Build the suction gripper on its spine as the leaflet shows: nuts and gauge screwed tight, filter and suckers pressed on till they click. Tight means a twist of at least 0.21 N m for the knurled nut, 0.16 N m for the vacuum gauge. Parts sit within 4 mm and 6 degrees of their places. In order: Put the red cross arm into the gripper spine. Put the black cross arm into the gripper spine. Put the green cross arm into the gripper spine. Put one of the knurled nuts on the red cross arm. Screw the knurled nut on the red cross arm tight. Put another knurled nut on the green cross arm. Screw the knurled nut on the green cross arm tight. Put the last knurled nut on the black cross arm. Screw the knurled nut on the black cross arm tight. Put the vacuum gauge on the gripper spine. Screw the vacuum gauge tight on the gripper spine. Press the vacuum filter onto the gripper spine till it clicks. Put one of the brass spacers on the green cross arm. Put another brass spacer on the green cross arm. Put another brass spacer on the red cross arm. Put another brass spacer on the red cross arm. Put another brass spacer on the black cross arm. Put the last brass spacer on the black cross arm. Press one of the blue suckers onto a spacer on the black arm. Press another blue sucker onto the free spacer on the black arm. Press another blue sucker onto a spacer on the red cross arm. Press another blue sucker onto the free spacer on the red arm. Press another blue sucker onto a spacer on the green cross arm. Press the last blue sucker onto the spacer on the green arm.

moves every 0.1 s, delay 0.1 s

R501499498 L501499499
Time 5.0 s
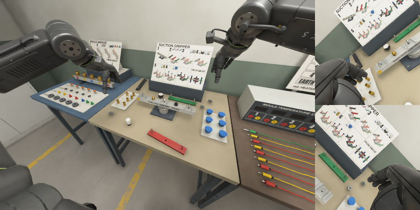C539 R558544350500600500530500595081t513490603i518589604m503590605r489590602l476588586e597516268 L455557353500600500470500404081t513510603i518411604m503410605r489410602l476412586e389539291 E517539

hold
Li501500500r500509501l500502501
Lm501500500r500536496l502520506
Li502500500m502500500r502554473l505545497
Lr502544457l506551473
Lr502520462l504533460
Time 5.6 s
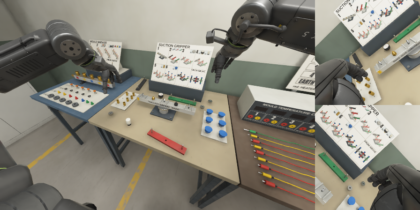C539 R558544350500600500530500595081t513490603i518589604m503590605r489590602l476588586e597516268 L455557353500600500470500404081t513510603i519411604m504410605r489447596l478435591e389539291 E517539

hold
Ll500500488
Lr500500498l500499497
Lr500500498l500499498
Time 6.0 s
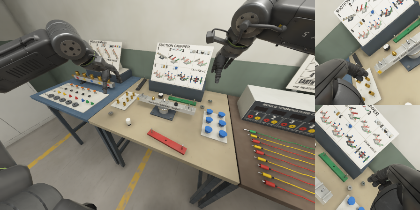C539 R558544350500600500530500595081t513490603i518589604m503590605r489590602l476588586e597516268 L455557353500600500470500404081t513511603i520411604m505410605r491467558l482467552e389539291 E517539

Ri501500500r500491501l500498501 Ll500500498
Rm501500500r500464495l502480506
Ri502500500m502500500r502446473l505455497 Lr500500499
Rr502457456l506449473
Rl503468461 Lr500499499
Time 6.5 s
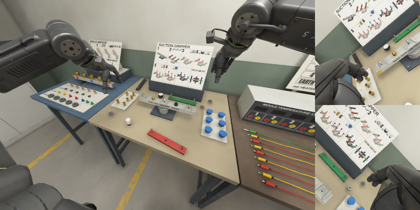C539 R558544350500600500530500595081t513490603i519589604m505590605r490542587l479553589e597516268 L455557353500600500470500404081t513511603i520411604m505410605r492467556l482468550e389539291 E517539

Rl502490471
hold
Rr500500496l501500495
R501498499r500500498l500500498 L500497498
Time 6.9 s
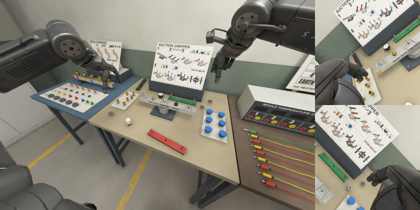C539 R558544350500600500530500595081t513489603i520589604m505590605r491533559l482533554e597516268 L455557353500600500470500404081t513511603i520411604m505410605r492466556l482468550e389539291 E517539

R501494499r500500498l500500498e499495501 L500493498e500493500
R500486499r500500499l500500499e500487501 L501486498e500486501
R500478498e500479501 L501478498e500478501
R500472498r500501499l500500499e499474501 L501472498e501473501
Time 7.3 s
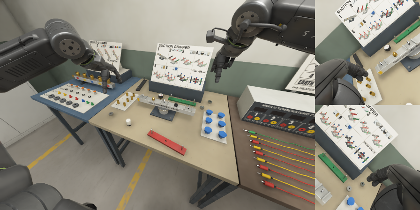C539 R558544350500600500530500595081t513489603i520589604m505590605r491533556l482533551e597517268 L455557353500600500470500404081t513511603i520411604m505410605r492466556l482468550e389540290 E517539

R501466498e498472501 L500466498e502470501
R501467498e498472501 L501467499e502470502
R501469499e499472501 L501469499e501471501
R501471499e499472501 L501471499e501471501
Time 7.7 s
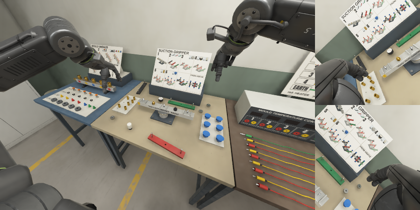C539 R558542350500600500530500595081t513489603i520589604m505590605r491534556l482533550e596517268 L455555353500600500470500404081t513511603i520411604m505410605r492466556l482468550e390540291 E517539

R501471499e499472501 L501471498e501471501
R501471498e500473501 L501471498e501471501
R501472498e500473501 L501471498e501472501
R501473498e500473501 L500472499e501472501
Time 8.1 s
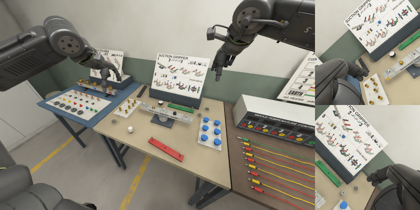C539 R558542350500600500530500595081t513489603i520589604m505590605r491534556l482533550e596517268 L455555353500600500470500404081t513511603i520411604m505410605r492466556l482468550e390540291 E517539

R501473498e499473501 L500472499e501472501
R501473498e500474501 L501473499e500473500
R500473498e500474501 L501473498e501473501
R500473499e500474501 L501473498e500473501
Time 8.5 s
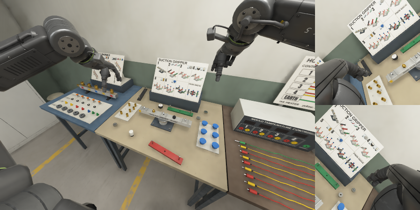C539 R558542350500600500530500595081t513489603i520589604m505590605r491534556l482533550e596517268 L455555353500600500470500404081t513511603i520411604m505410605r492466556l482468550e390540291 E517539

R501474499e500474501 L501474498e500473500
R501478499e501475501 L501477498e500474500
R501484498e501482501 L501484498e500480500
Re501490501
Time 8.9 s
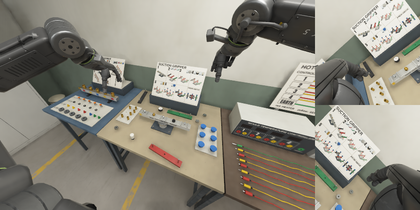C539 R558543350500600500530500596081t513489603i520589604m505590605r491534556l482533550e597517268 L455556353500600500470500404081t513511603i520411604m505410605r492466556l482468550e390540291 E517539

hold
hold
hold
hold
R499501499500499502500
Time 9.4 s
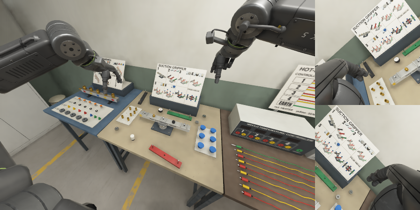C539 R558544350500600500530500595081t513489603i520589604m505590605r491534556l482533550e597517268 L455557353500600500470500404081t513511603i520411604m505410605r492466556l482468550e389539290 E517539

R494506501500498505500
R488513504499497511500e501507505
R480519507498496517500e501510507
R473524510497495524500e502514509
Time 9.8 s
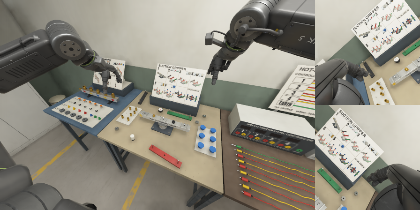C539 R555547351493600499527503596081t513489603i520589604m505590605r491534556l482533550e597518269 L455557353500600500470500404081t513511603i520411604m505410605r492466556l482468550e389539291 E517539

R466528512497494530500e504519511
R461529514497496537500e505524512
R455522514497500546500e507527512
R450505509494505556500e508526509
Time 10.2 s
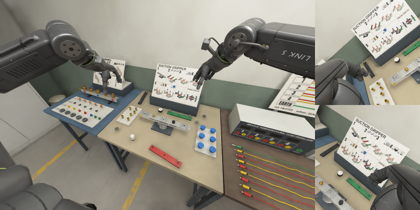C539 R542556355460591494519515597081t513489603i520589604m505590605r491534556l482533550e598523272 L455557353500600500470500404081t513511603i520411604m505410605r492466556l482468550e389539290 E517539

R448480502489511564500e509522505
R452456497482515569500e508517502
R462437497475518573500e508515500
R477427502469520577500e509514499
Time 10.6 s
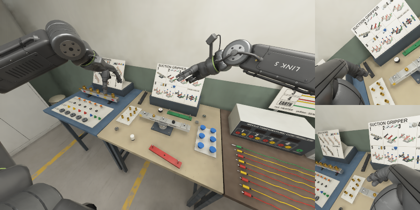C539 R523548357409542493511539591081t513489603i520589604m505590605r491534556l482533550e601530274 L455557353500600500470500404081t513511603i520411604m505410605r492466556l482468550e389539290 E517539

R495425509463522579500e509515499
R514430518457523580500e510516498 L501499499
R533442525451523581500e510516498 L501499499
R548459531446523581500
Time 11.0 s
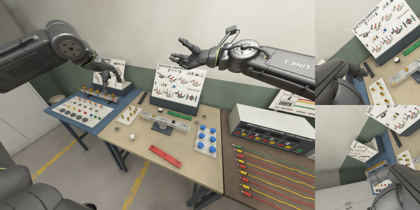C539 R521521362412457519480571567081t513489603i520589604m505590605r491534556l482533550e603533274 L455557353500600500470500404081t513511603i520411604m505410605r492466556l482468550e389539290 E517539

R557482532442522580500
R560507531438521578500e509516497
R556530525435520575500e508514497
R547550515433519571500e508513496
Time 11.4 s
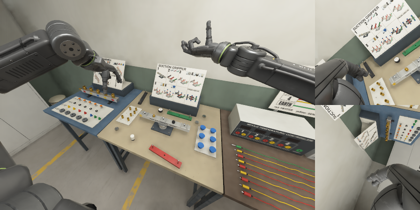C539 R541515374479437574427561532081t513489603i520589604m505590605r491534556l482533550e607538272 L455557353500600500470500404081t513511603i520411604m505410605r492466556l482468550e389539290 E517539

R535565502431517567500e508514496
R526576487431517563500e509515495
R544589471431521561500e521525482
R577599457436527556500e534536464
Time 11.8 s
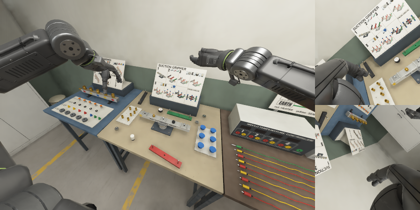C539 R555539376522512597403509521081t513489603i520589604m505590605r491534556l482533550e610543271 L455557353500600500470500404081t513511603i520411604m505410605r492466556l482468550e389539290 E517539

R602601444444532549500e542542446
R608595434451534541500e540539437
R596584427457533534500e532532434
R580571424462530528500e524524437
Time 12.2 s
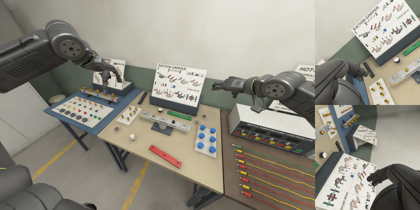C539 R586574357523579557420481558081t513489603i520589604m505590605r491534556l482533550e622556255 L455557353500600500470500404081t513511603i520411604m505410605r492466556l482468550e389539290 E517539

R563558426466527524500e517518443
R550545431471524520500
R539535439475521516500
R530525449480517512500
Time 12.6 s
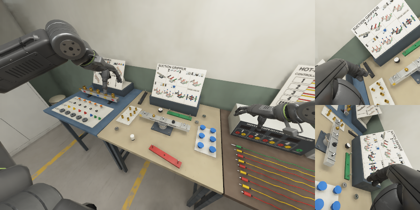C539 R606594332509598518447489584081t513489603i520589604m505590605r491534556l482533550e629562235 L455557353500600500470500404081t513511603i520411604m505410605r492466556l482468550e389539291 E517539

R522518461485513508500
R514510474490508505500
R507505486
R503501494498502501500
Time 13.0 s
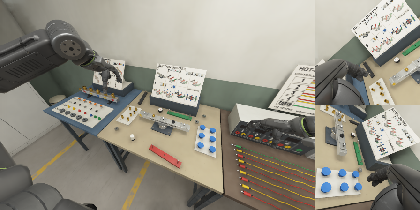C539 R613600319500600501460499592081t513489603i520589604m505590605r491534556l482533550e630562225 L455557353500600500470500404081t513511603i520411604m505410605r492466556l482468550e389539291 E517539

hold
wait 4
R499499498
hold
hold
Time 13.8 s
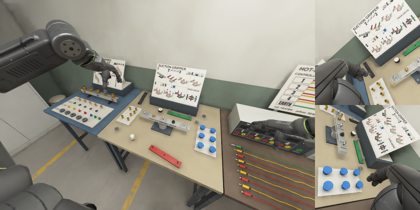C539 R613600318500600500461500592081t513489603i520589604m505590605r491534556l482533550e630562224 L455557353500600500470500404081t513511603i520411604m505410605r492466556l482468550e389539291 E517539

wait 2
L500500499
L501503501500503500500
L503509503499506501500e501506505
L505516506498511501500e503508508
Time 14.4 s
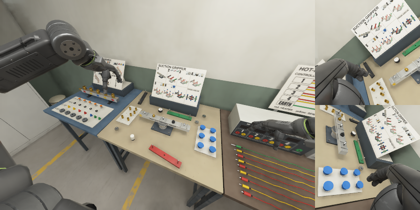C539 R613600318500600500461500592081t513489603i520589604m505590605r491534556l482533550e630562224 L455557354500600500470500405081t513511603i520411604m505410605r492466556l482468550e389539291 E517539

R499499499 L507523508497515502500e504512511
L509529511497519501500e504515512
L509535512497521501500e504520513
L508540513498522500500e504521512
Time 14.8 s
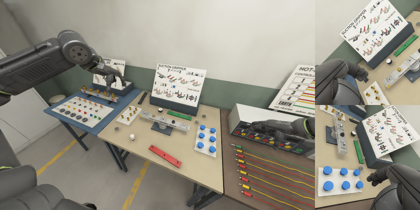C539 R613600318500600500461500592081t513489603i520589604m505590605r491534556l482533550e630562224 L457564356498600497456496411081t513511603i520411604m505410605r492466556l482468550e390543294 E517539

L506544514499523499500e503524510
L504546513500523498500e503528510
Re500503502 L502547512501521498500e502528508
L499547511502518497500e500527504
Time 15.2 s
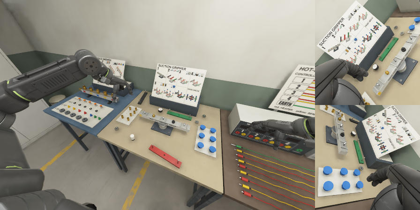C539 R613600318500600500461500592081t513489603i520589604m505590605r491534556l482533550e630562223 L460578361497600495434494425081t513511603i520411604m505410605r492466556l482468550e391550298 E517539

Re499504502 L496544509503516497500e500525501
L495539507503513498500e500523499
L494533505503510498500e500518499
L495525503502507499500e500514499
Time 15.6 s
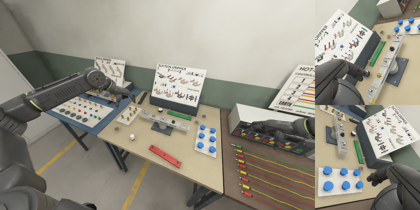C539 R613600318500600500461500592081t513489603i520589604m505590605r491534556l482533550e630563223 L459593365499600498420498440081t513511603i520411604m505410605r492466556l482468550e391559298 E517539

L496516502502505499500
L498508500
hold
hold
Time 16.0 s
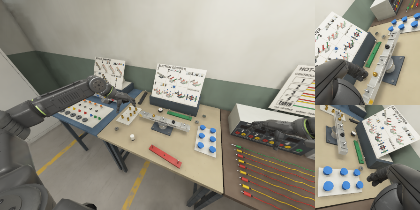C539 R613600318500600500461500592081t513489603i520589604m505590605r491534556l482533550e630563223 L458600366500600500416500446081t513511603i520411604m505410605r492466556l482468550e391563298 E517539

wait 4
L499499498
hold
hold
hold
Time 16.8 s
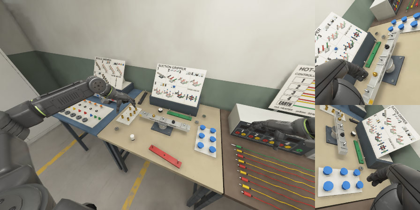C539 R613600318500600500461500592081t513489603i520589604m505590605r491534556l482533550e630563224 L458600366500600500416500446081t513511603i520411604m505410605r492466556l482468550e391563297 E517539

hold
B500506498
B499517495
B498531491
L494501500 B497542488
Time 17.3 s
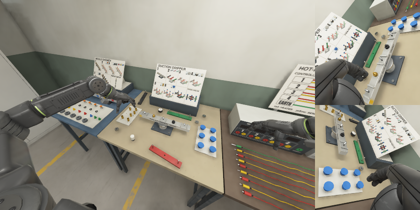C539 R612601318499600500461500592081t513489603i520589604m505590605r491534556l482533550e628563224 L457600366500600500416500446081t513511603i520411604m505410605r492466556l482468550e389563298 E517539

B496552486
B495558484
B496561483
B496561483
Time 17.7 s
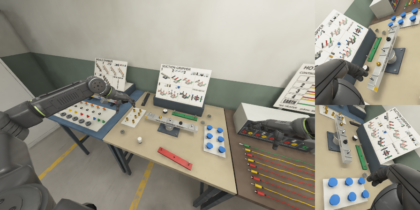C539 R612600318500600500461500592081t513489603i520589604m505590605r491534556l482533550e630563224 L458600366500600500416500446081t513511603i520411604m505410605r492466556l482468550e390563297 E517539

B496557484
B497550485
B498541488
B498529492
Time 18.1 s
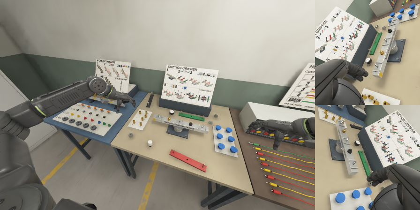C539 R613600318500600500461500592081t513489603i520589604m505590605r491534556l482533550e631563223 L458601366500600500416500446081t513511603i520411604m505410605r492466556l482468550e392563297 E517539

B498515496
hold
hold
hold
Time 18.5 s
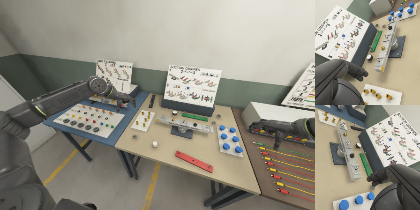C539 R614600318500600500462500592081t513489603i520589604m505590605r491534556l482533550e632563223 L459600366500600500416500446081t513511603i520411604m505410605r492466556l482468550e392563297 E517539

hold
hold
hold
hold
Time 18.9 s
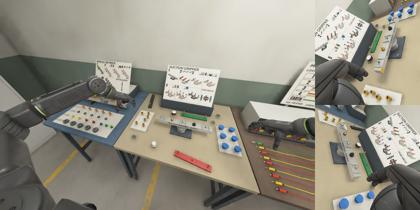C539 R613600318500600500461500592081t513489603i520589604m505590605r491534556l482533550e630563224 L458600366500600500416500446081t513511603i520411604m505410605r492466556l482468550e391563297 E517539

hold
hold
E490508
E468525
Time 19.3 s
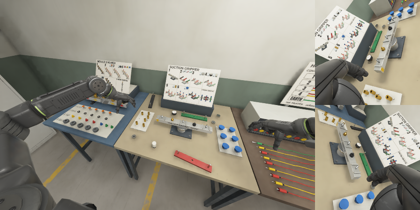C539 R613600318500600500461500592081t513489603i520589604m505590605r491534556l482533550e630563224 L458600366500600500416500446081t513511603i520411604m505410605r492466556l482468550e391563297 E517539

E444543
E432552
E443544
hold
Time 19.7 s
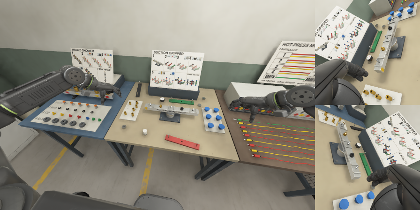C546 R596598337500600500446500584081t513489603i520589604m505590605r491534556l482533550e630561247 L435598357500600500427500432081t513511603i520411604m505410605r492466556l482468550e381560278 E507547

hold
hold
hold
hold
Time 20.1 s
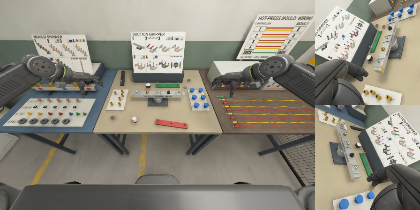C552 R583596349500600500436500577081t513489603i520589604m505590605r491534556l482533550e627559263 L421596349500600500435500424081t513511603i520411604m505410605r492466556l482468550e377559264 E500552

hold
L501500499i500501500
L507502498500499500500t500494501i500509501m500506500
L514506497t500489501i500514501m500512500
L525510496500497500500t500489501i500514501m500512500
L534514495500496500500t500488500i500510500m500512500
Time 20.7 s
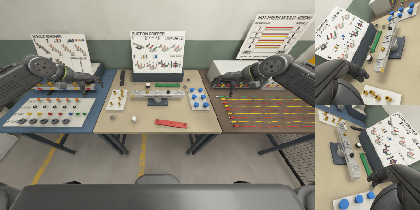C552 R583596349500600500436500577081t513489603i520589604m505590605r491534556l482533550e627559263 L423597349500600500436500423074t513505604i520420605m505416605r492466556l482468550e377559264 E500552

L545518494500494500500t500495500i500504500m500505500
L552521494500493500500t500495500i500502500m500505500
L558524493500493500500t500495500i500502500m500502500
L560525493501492499500t500487500i500506500m500505500r500500498l501499498
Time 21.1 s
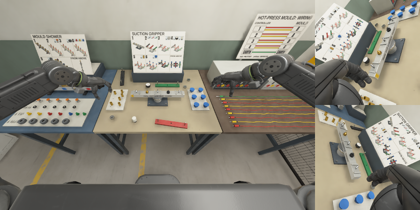C552 R583596349500600500436500577081t513489603i520589604m505590605r491534556l482533550e627559264 L436603348500600500441499420055t513495605i520429606m505427605r492466556l482468550e379562269 E500552

L562525492501492499500t500499500i500501500m500501500r500500499l501500500
L562525492501491499500t500501500i500499500m500501500r500500501e524518535
L561525492500491500500r500500501l500500501
L561525493500490500500t500502500
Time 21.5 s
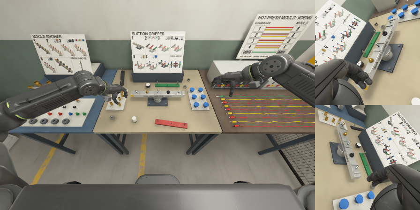C552 R583596349500600500436500577081t513489603i520589604m505590605r491534556l482533550e627559263 L456612345500600500448500414047t513490605i520431606m505430605r492466555l482467550e385568279 E500552

L561525492500490500500
L561525492501490499500
L561525492501490499500
L561525492501491499500e551522532
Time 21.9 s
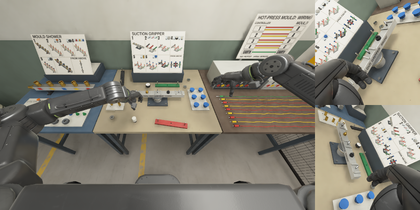C552 R583596349500600500436500577081t513489603i520589604m505590605r491534556l482533550e627559263 L476620343500600499459499409049t513491605i520430606m505430605r492466556l482467550e397576291 E500552

L561525492500491500500e555508535
L561525492501491500500e559496536
L560526492500491500500e563490534
L559526492501491500500e566487530
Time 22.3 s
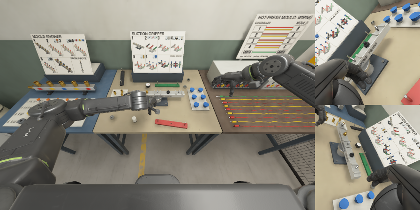C552 R583596349500600500436500577081t513489603i520589604m505590605r491534556l482533550e627559263 L497629341500600499469499405049t513491605i520430606m505430605r492466556l482467550e415580302 E500552

L556528493501492500500e567487524
L552529494501493500500e566494516
L544530495500494500500e556504507
L534529495500495499500e544513500
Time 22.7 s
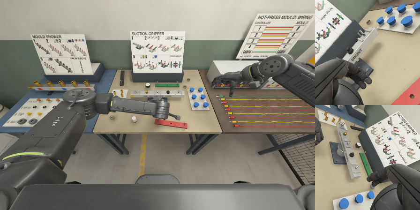C552 R583596349500600500436500577081t513489603i520589604m505590605r491534556l482533550e626559263 L516639339499600500478500402049t513491605i520430606m505430605r492466556l482467550e437577311 E500552

L521526496500496499500
L510521497
L503513498
hold
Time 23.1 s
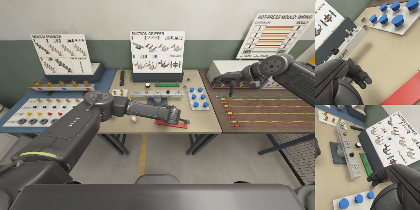C552 R582596349500600500436500577081t513489603i520589604m505590605r491534556l482533550e626559263 L525648338500600500483500401049t513491605i520430606m505430605r492466556l482467550e448581311 E500552

L499502499
hold
hold
hold
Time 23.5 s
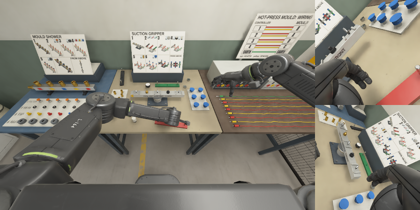C552 R583596349500600500436500577081t513489603i520589604m505590605r491534556l482533550e626559263 L526650338500600500483500401049t513491605i520430606m505430605r492466556l482467550e449582310 E500552

hold
hold
L498499499
hold
L498499499
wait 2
L498507498
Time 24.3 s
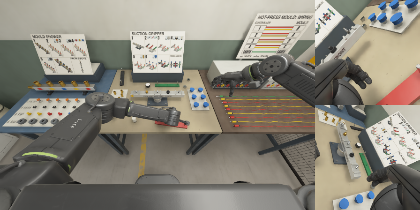C552 R583596349500600500436500577081t513489603i520589604m505590605r491534556l482533550e626559263 L526650338500600500483500401049t513491605i520430606m505430605r492466556l482467550e449582310 E500552

L497515498
L496526497
L497531498t500498500i500502500m500503500e506515493
L498530498t500495500i500504500m500505500
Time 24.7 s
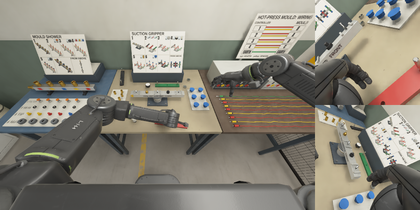C552 R583596349500600500436500577081t513489603i520589604m505590605r491534556l482533550e626559263 L525655337500600500483500401049t513491605i520430606m505430605r492466556l482467550e449585309 E500552

L498524499i500504500m500505500
L499515499t500495500i500505500m500505500
Lt500496500i500505500m500505500
Lt500496500i500506500m500505500
